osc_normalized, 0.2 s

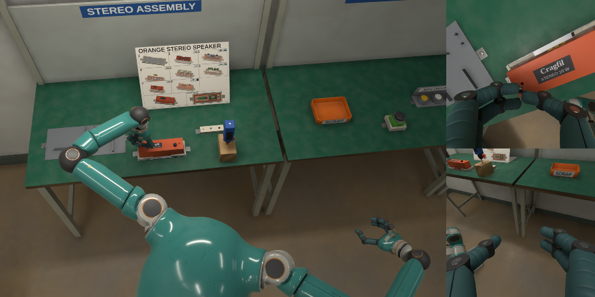R 428 -506 128, 47 67 -58, 82 -57 0, 62, tips 0 -40 145, 12 39 147, -12 39 147. L 405 475 80, 0 11 -99, 3 -99 -11, 0, tips 0 10 129, 12 -10 131, -12 -6 129. Base. Camera -320 -147 1591, 49 17 -86, 40 -91 5

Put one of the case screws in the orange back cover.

[0.000, 0.000, 0.000, 0.000, 0.000, 0.000, 0.01, 0.000, 0.000, 0.000, 0.000, 0.000, 0.000, 0.000, 0.000, 0.000, -0.003, 0.000, -0.035, 0.000, 0.000, 0.000, 1.00, 0.000, 0.000, 0.000, 0.000, 0.000, 0.000, 0.000, 0.000, 0.000, 0.000, 0.000, 0.000]
